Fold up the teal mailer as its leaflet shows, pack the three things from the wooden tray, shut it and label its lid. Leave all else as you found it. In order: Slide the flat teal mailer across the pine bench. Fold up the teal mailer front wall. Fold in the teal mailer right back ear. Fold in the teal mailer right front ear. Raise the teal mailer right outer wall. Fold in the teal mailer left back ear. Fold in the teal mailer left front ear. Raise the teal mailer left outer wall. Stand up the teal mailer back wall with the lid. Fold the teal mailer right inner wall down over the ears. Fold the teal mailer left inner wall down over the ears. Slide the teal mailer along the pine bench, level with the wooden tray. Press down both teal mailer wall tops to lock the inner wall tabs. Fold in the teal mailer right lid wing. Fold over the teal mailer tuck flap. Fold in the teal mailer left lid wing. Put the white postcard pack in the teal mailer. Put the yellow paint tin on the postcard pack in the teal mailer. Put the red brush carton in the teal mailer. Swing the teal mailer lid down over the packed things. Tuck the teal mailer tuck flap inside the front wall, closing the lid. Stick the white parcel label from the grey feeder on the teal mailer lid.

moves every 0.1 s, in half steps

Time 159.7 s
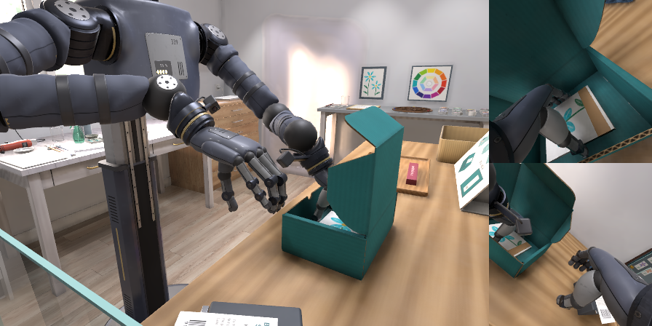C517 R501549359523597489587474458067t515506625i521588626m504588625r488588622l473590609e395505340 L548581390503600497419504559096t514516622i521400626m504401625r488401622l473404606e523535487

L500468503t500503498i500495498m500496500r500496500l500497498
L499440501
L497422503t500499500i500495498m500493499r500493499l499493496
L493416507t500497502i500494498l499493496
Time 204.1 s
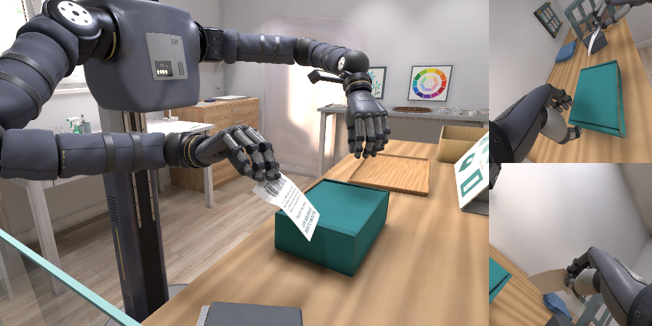C517 R509538362557549434549415480000t516542624i521553625m505553625r488548621l473550609e406524349 L561543416500600491502509600043t515482624i521425626m504425625r487424622l472422609e550484521

R575504578492514506500e616560560
R575504578492512506500e612548567
R576502579492512506500t500509496i499491496e609538575
R576502579492512506500e605528582
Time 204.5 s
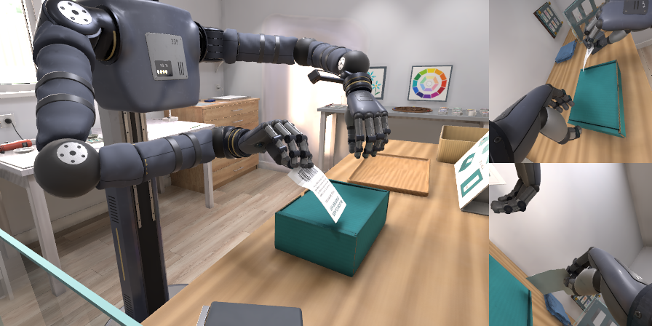C517 R525539379548547425550416480000t516542624i521553625m505553625r488548621l473550609e431535364 L561543416500600491502509600043t515482624i521425626m504425625r487424622l472422609e550484521

R575502578492514506500e600518586
R568502574493512504500e588510585
R541500547497506503500i499493497e551504554
R513500516499502501500
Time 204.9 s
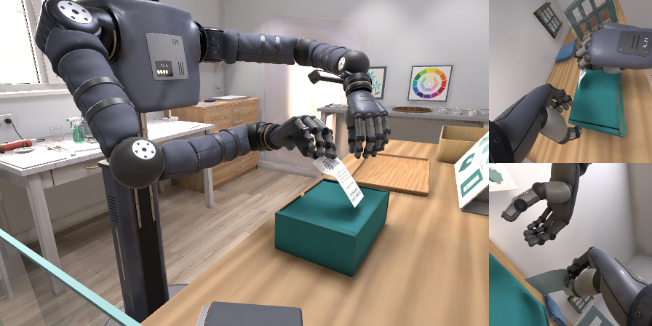C517 R539540393539544419552417480000t515541623i521552625m505553625r488548621l473550609e448538380 L561543416500600491502509600043t515482624i521425626m504425625r487424622l472422609e550484521

hold
hold
hold
R501500501
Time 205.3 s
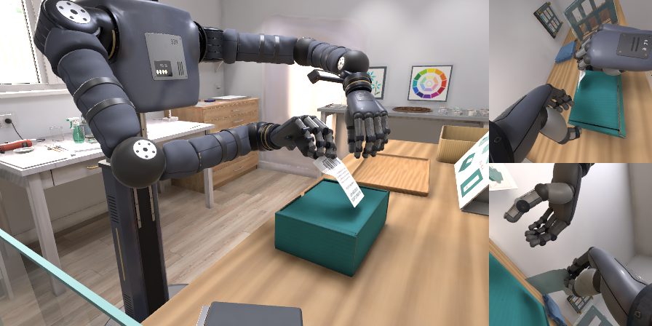C517 R538540393539544419552417480000t515541623i521552625m505553625r488548621l473550609e449538380 L561543415500600491502509600043t515482624i521425626m504425625r487424622l472422609e550484521

R503500500 L501500501
R503500500 L501500501
hold
hold
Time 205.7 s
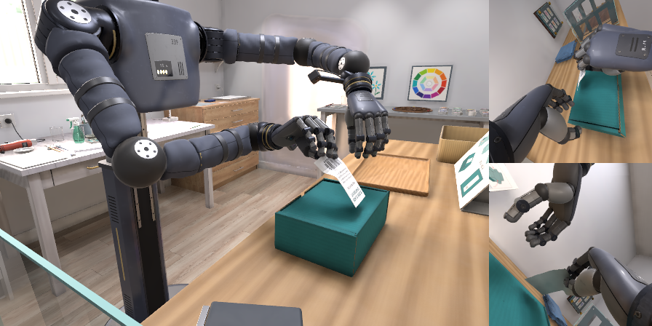C517 R539540393539544419552417480000t515541623i521552625m505553625r488548621l473550609e449538380 L561543416500600491502509600043t515482624i521425626m504425625r487424622l472422609e550484521

R503510500503502497500 Lt500496500i500504500m500504500r500504500l500504500
R504522499506506497500 Lm500501500
R506528497507506496500 Lt500497500m500503500
R504528499506506494500 L497502492501500499500t500496499i499503499m500501500
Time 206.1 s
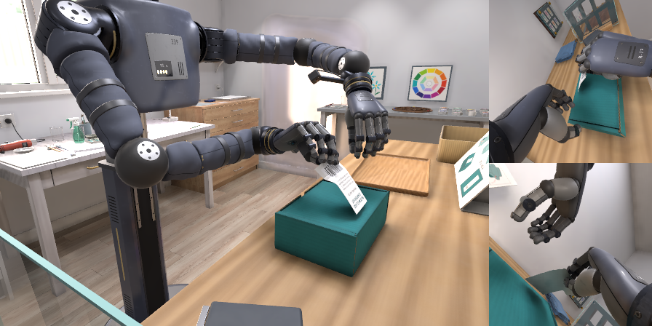C517 R540544393538546420549416475000t515541623i521552625m505553625r488548621l473550609e449539383 L561543416500600491502509600036t515479624i521428626m504427625r487427622l472425609e550484521

R493530507 L482510459503506497500t501490498i499506498m500503499
R482534513499502496500 L465518425506512497500t500499500i499500500m500501500
R477540514497500494500 L458522407508514497500t500502501i500498501e499508400
R479542513496502493500 L456522402508516497500e492506393
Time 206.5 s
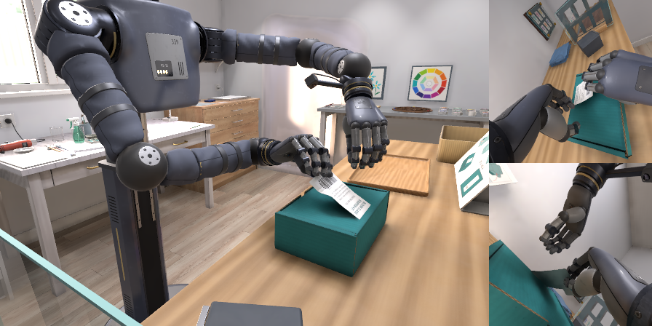C517 R537551395538545419546415474000t515541623i521552625m505553625r488548621l473550609e447543387 L555546402501600495509505599031t515475624i520430625m504429625r487428622l472426609e550486506

R484542513497506492500 L456522405506516497500e485508391
R487542513500508492500 L461526415506514497500t500501500
R493526507500506494500 L477536449
L492548483501502499500
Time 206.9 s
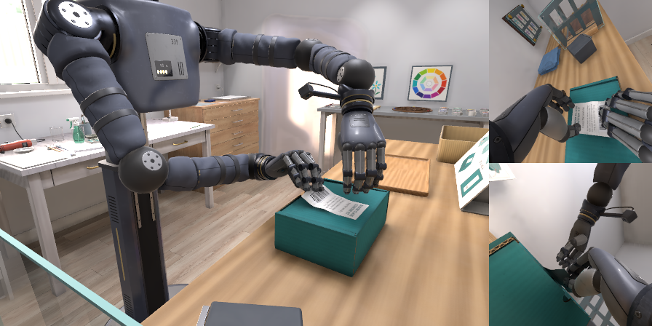C517 R534559397537541417539412474000t516541623i521552625m505552625r488549621l473550609e446546392 L547553385502600500519500598034t515477624i521429626m504429625r487428622l472426609e546489486

L500548500
L500542503
L500530500
L500522500
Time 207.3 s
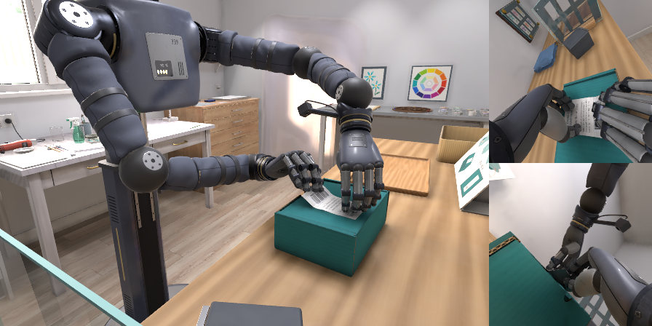C517 R534559397537541417540412474000t516541623i521552625m505552625r487550621l473550609e446545392 L547561385502600500519500598034t515478624i521429626m504429625r487428622l472426609e545494485

L499528501
Rt499510497i500495498r501498499 L500534503
hold
Lt500496500i501497500
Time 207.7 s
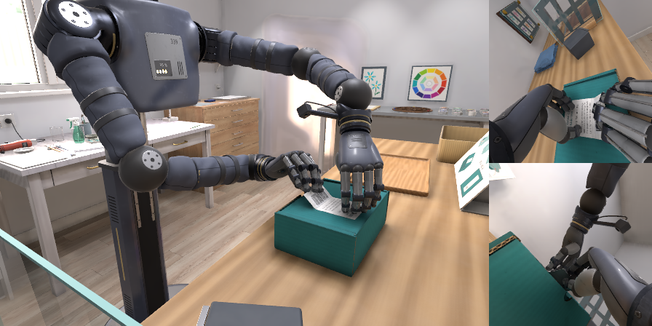C517 R534559397536541417540412474000t517540624i521551624m505552625r488549620l473550609e446545392 L547561385503600499519501598036t515481624i521431625m504429625r487428622l472426609e544495485

Rt498512496
Rl500499500 Lt500495500i501496501
Rt498509497i499496499m500498499 Li500500501
R503494500t499503499i500499500m500499500r500499500l499500500 L500534506t500491499i500502500m500502500
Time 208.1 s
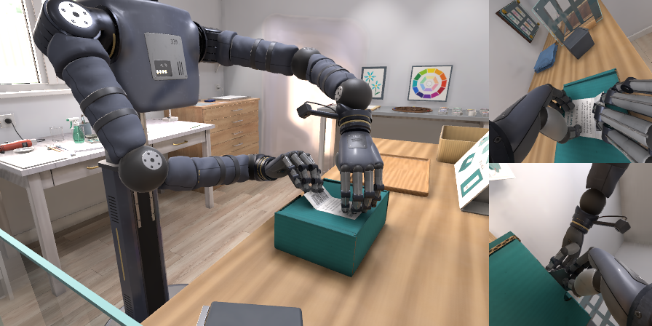C517 R534559397536541417540412474000t516540624i521551625m505552625r488548620l473550609e446546392 L547561385503600499519500598036t515480625i521431625m504429625r487428622l472426609e544495485

R503492500t500499500i500501500m500501500r500501500l500501500 Lt501486497i500505499m500503499
R503490497t500498500i500502500m500502500r500503500l500503500 L500536506t501487498
R501492499t500498500i500504500m500504500r500504500l500504500 L501536504t500489498i500503500m500501500
R497494503t499498499i500505500m500505500r500505500l500505500e492508506 L501536507t500494499
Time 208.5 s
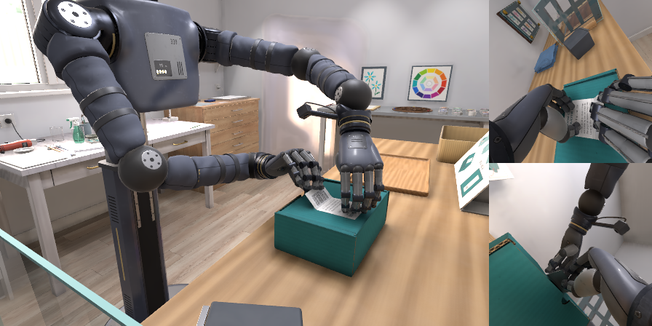C517 R534558397537541417539412474004t518535625i521553625m505554625r488551620l473552609e446545392 L547561384503600499519501598028t515475623i521432624m504432624r487428622l472426609e544495485

R492498508t498496499i500507500m500507500r500509501l500508500e484514513 Lt500496500i500501501m500499501
R486498511t496498498r499509501l500507500e483514511 Lt500499501i500499501
R486496514501500499500t494501498i500504501r499507501l500507500e484512510 Lt500500501m500498501
R483496517t492503498i500502501l500505500 Lt500501501i500498501
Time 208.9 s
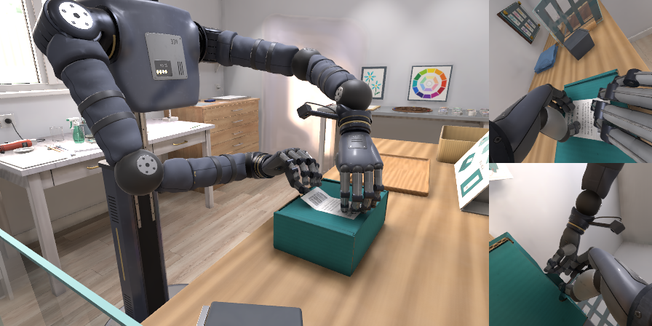C517 R532558398536541416539412473018t520528625i521560625m505561625r488560621l473561609e443548394 L547561384502600498519501598026t517474624i521433624m504432624r487428622l472426609e544495485

R482498518t491504498 Li500497501
R482498518t490505498i500501500m499500500r500501500 Lt497501501m500497501
R483496517t490506497e483512511
R486496517t489507497 Lt495501500i499495501
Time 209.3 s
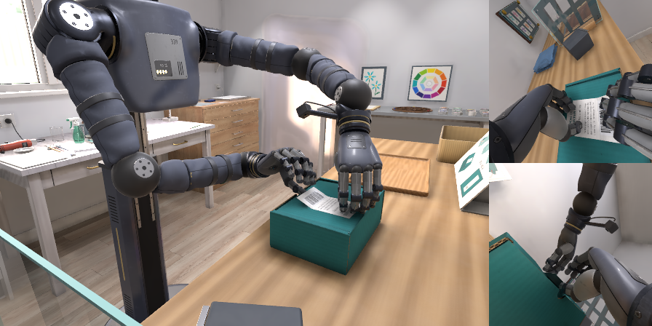C517 R529558400537541416538412473016t515530624i521561625m504561625r487562622l473564609e440549395 L547561384502600499519501598027t520475624i522434624m505431624r487428622l472426609e544495485

Rt497503499 Lt495502500
Rt503499502
Rt505498502
hold
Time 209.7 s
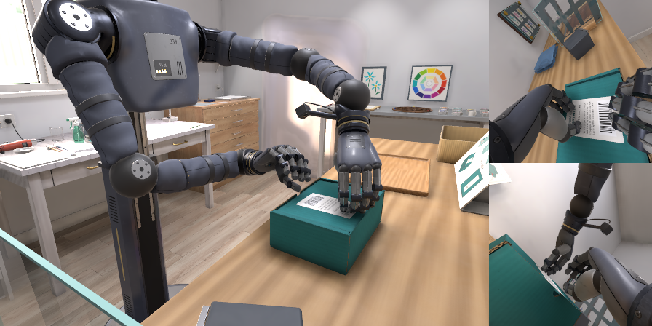C517 R527557402537541417539412473015t513532624i521562625m504561625r487562622l473564609e440550396 L546561385502600498519501598027t519474623i521433624m504431624r487428622l472426609e544495485

hold
R506504494
R508506492
R508506492
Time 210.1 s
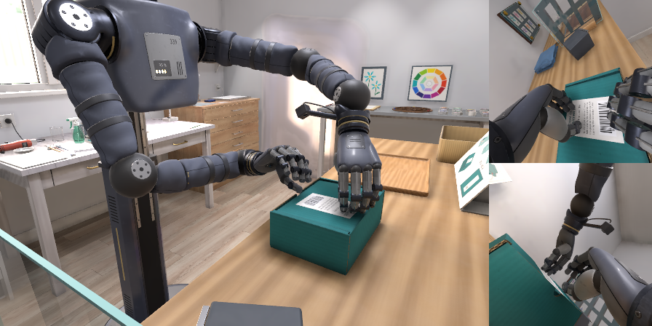C517 R528557402537541417539412473015t515532624i521562625m504561625r487562622l473564609e440550395 L546561385502600498519501598027t519474623i521433624m504431624r487428622l472426609e544495485

R507506493
R506504494
hold
Rm500501500r500501500l500501500
R500500489t500493500i500507500m500507500r500507500l500507500 L506526506
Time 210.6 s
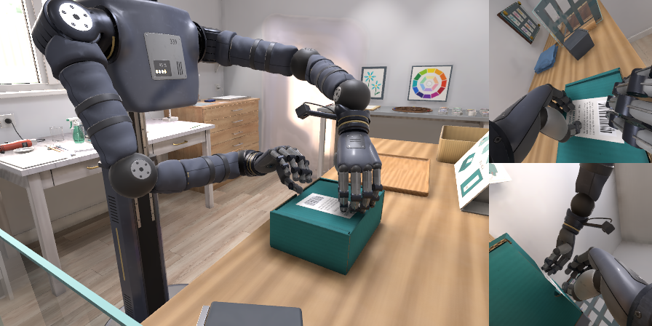C517 R528557401537541417539412473015t515532624i521562625m504562625r487562621l473564609e440550395 L546561385502600498519501598027t519474623i521433624m504431624r487428622l472426609e544495485

R492494480l500507500 L504512507
R486492472 L493504513e507486513
R482490467 L473498524e511480523
R480486466 L462500530t500502500e510486530
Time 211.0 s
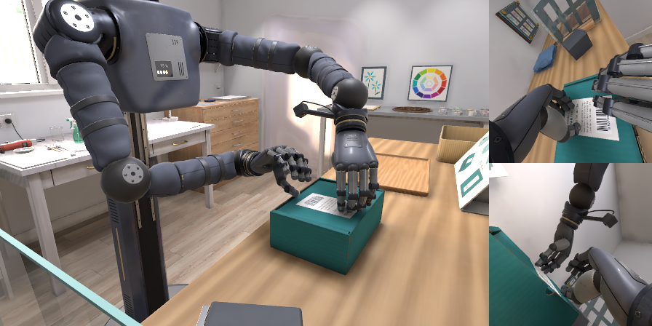C517 R525556396536542417539412473029t515525624i521569625m504568625r487569622l473571609e436550390 L544561387502600499519500598032t515476624i520430625m504429625r487428622l472426609e546493488

R482484462 L465506527i501499500m499500500e507494524
R486486455e470498470 L477514517e504498513
R487488448e463504477 L492522508
R487488445 L497526503
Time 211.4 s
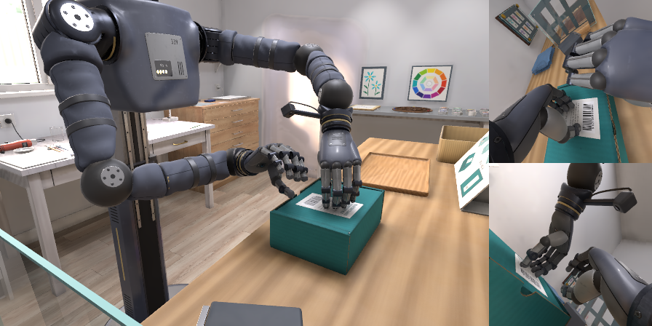C517 R521552386537542417539412473029t515525624i521569625m504568625r487569622l473571609e430549384 L539561390503600498519501598033t515478624i521430625m504430625r487428622l472426609e547492491

R487486445 L499526504t500500501
R492488443506494503500 L496520507m501498501
R497490446517484506500 L492508508i501498501
R499486448523478506500 L482502516
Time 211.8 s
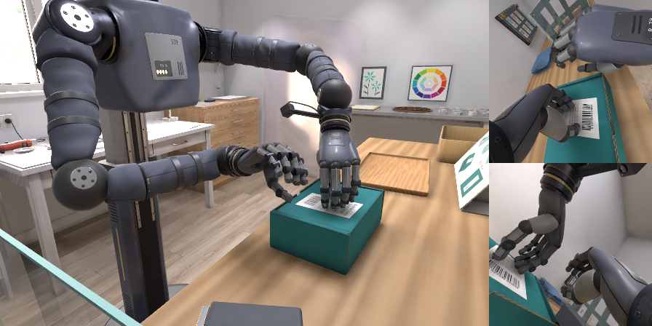C517 R519550375540547421542414470029t515525624i521569625m504568625r487569622l473571609e422547374 L539561391503600499519501598033t514477624i521429625m504429625r487428622l472426609e547492491

R497484449524476507500 L467498524
R496484450524476507500 L467502527
R497484452524476507500 L476510518
R497486452524476507500e456444439 L487516510i499501500
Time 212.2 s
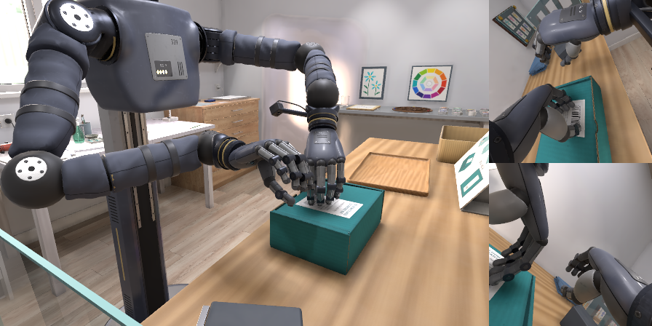C517 R519547364550562440553423464029t515525624i521569625m504568625r487569622l473571609e412538361 L533561395503600499519501598035t515478625i522428626m504428626r487428622l472426609e548491495

R499488451525476509500 L494524506m499501500
R499488448525476509500 L499528504
R500488449524476507500 L499528504
R500490460518482504500 L500512506t501499500
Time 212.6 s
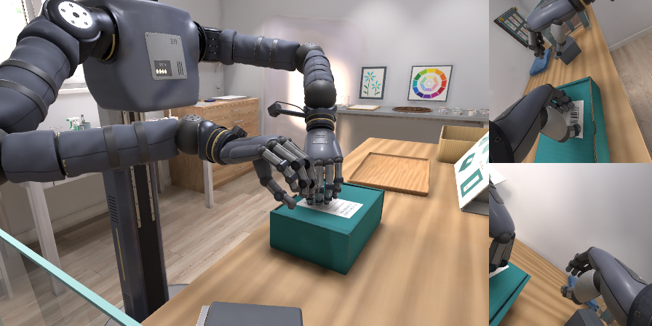C517 R518544355555574462564433461029t515525624i521569625m504568625r487569622l473571609e402525350 L532561395503600498519501598035t514479625i520429625m504429625r487428622l472426609e548491495

R503496480 L500488506e503486503
L511466517500496500500i501501500e507472518
R500500503500500500500 L524450535494488500500e511468548
L535454558493480501500e511474571
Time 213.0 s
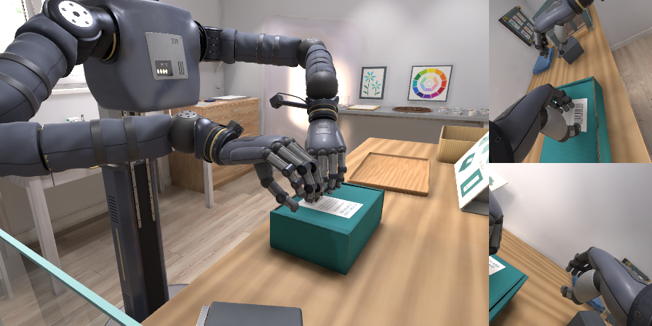C517 R519544352556576467566435461029t515525624i521569625m504568625r487569622l473571609e400522348 L535556399502600498515502599034t515478625i521429625m504429626r487428622l472426609e549486500

L547462572492474500500
L554466576490472501500
R501500499 L554468576490470501500
L554468576492470500500
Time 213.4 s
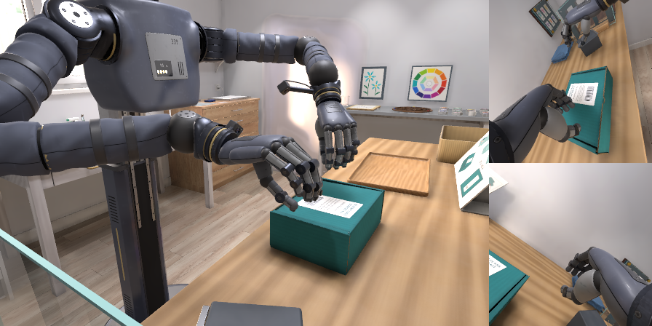C517 R519544353556576467566435461029t515525624i521569625m504568625r487569622l473571609e400522348 L546548415503600491494509599034t515478625i521429625m504429626r487428622l472426609e550484521

L552468578492472500500
L552468578490472501500e477488590
L552468578490470501500e473488583
L538476558494478500500
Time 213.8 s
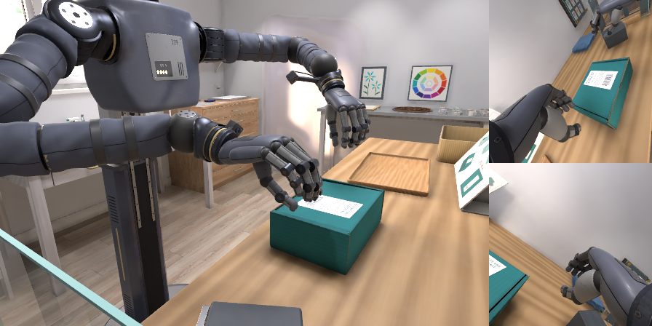C517 R519544353556576467566435461029t515525624i521569625m504568625r487569622l473571609e400523348 L557540432505599484472516595034t515478625i521429625m504429626r487428622l472426609e545482541

L517490525497490500500
hold
hold
hold
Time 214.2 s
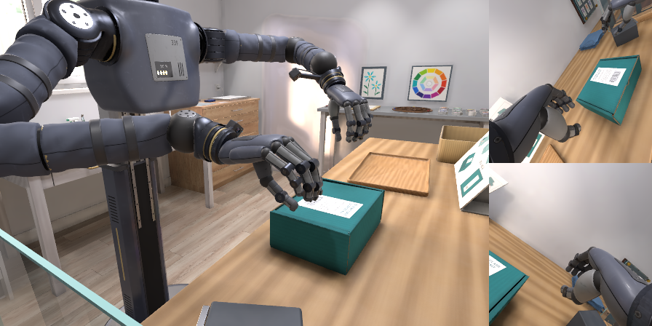C517 R519544352556576467566435461029t515525624i521569625m504568625r487569622l473571609e400523348 L560539435506598483468518593034t515478625i521429625m504429626r487428622l472426609e543481545

hold
hold
R499498504
R496498504
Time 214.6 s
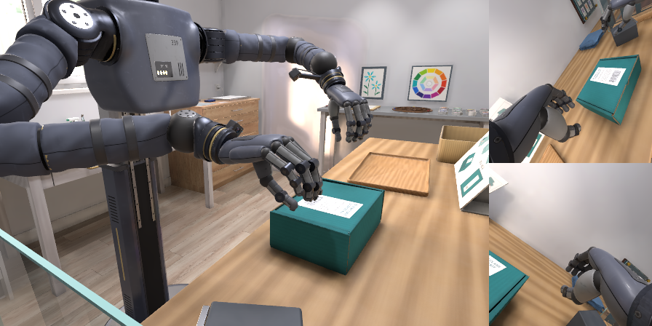C517 R519543353556576467566435461029t515525624i521569625m504568625r487569622l473571609e400523348 L560539435506598483468518593034t515478625i521429625m504429626r487428622l472426609e543481545

R496498504
hold
hold
hold
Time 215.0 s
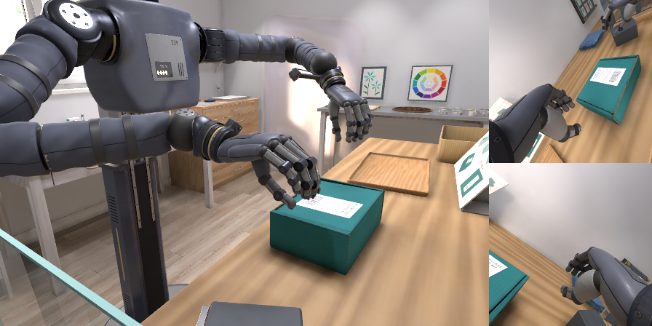C517 R518543353556576467566435461029t515525624i521569625m504568625r487569622l473571609e400523348 L560539435506598483468518593034t515478625i521429625m504429626r487428622l472426609e543481545

hold
hold
hold
hold
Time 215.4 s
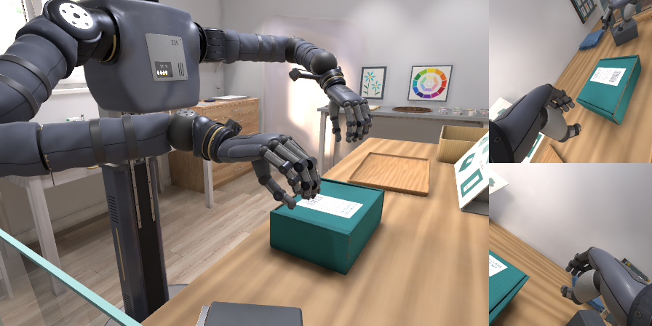C517 R518543353556576467566435461029t515525624i521569625m504568625r487569622l473571609e400523348 L560539435506598483468518593034t515478625i521429625m504429626r487428622l472426609e544481545

hold
hold
hold
hold
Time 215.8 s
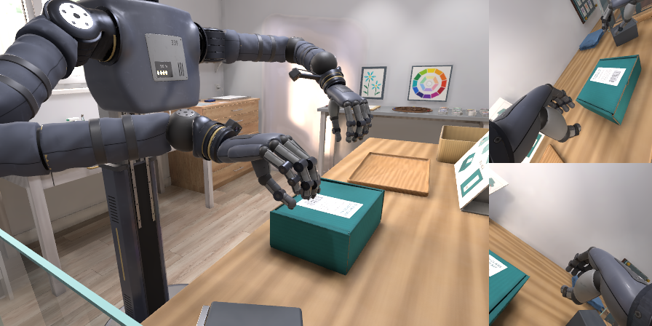C517 R518543353556576467566435461029t515525624i521569625m504568625r487569622l473571609e400523348 L560539435506598483468518593034t515478625i521429625m504429626r487428622l472426609e544481545

done
